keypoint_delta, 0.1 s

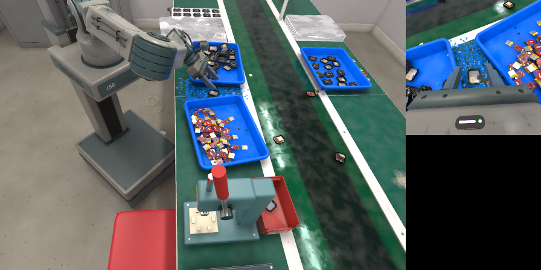R 86 628 764, 72 67 -19, -26 1 -97, 53. Camera 696, 5 79 61, 100 -6 0

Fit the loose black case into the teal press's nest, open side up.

R499516493494499478506499522
